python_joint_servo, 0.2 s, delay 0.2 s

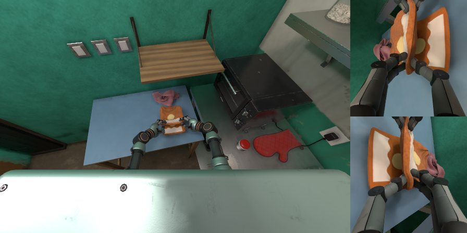R joints -2 -5 77 49 -49 -50, 512 -51 110, 52 63 -58, 68 11 72, 3, tips 0 -10 145, 12 11 148, -12 10 147. L joints -12 -8 86 41 -35 -37, 493 80 109, 68 -45 -58, -68 -10 -72, 3, tips 0 11 146, 12 -9 149, -12 -10 148. Torso joints 926. Base. Head 0 60. Camera 119 0 871, 50 0 -87, 0 -100 0
right.servo_j([-0.028, -0.095, 1.344, 0.860, -0.847, -0.873])
right.gripper.move(0.003)
right.move_thumb(0.000, -0.010, 0.145)
right.move_index(0.012, 0.011, 0.148)
right.move_middle(-0.012, 0.010, 0.147)
left.servo_j([-0.203, -0.144, 1.502, 0.722, -0.613, -0.645])
left.gripper.move(0.003)
left.move_thumb(0.000, 0.011, 0.146)
left.move_index(0.012, -0.009, 0.149)
left.move_middle(-0.012, -0.010, 0.148)
torso.move(0.926)
base.move(0.000, 0.000, 0.000)
head.move(-0.001, 1.048)

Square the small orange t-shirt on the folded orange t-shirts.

right.servo_j([-0.044, -0.093, 1.300, 0.877, -0.810, -0.908])
right.gripper.move(0.000)
right.move_thumb(0.000, 0.014, 0.132)
right.move_index(0.012, -0.011, 0.137)
right.move_middle(-0.012, -0.011, 0.137)
left.servo_j([-0.212, -0.144, 1.443, 0.771, -0.576, -0.703])
left.gripper.move(0.000)
left.move_thumb(0.000, -0.016, 0.131)
left.move_index(0.012, 0.015, 0.136)
left.move_middle(-0.012, 0.012, 0.137)
head.move(-0.003, 1.049)
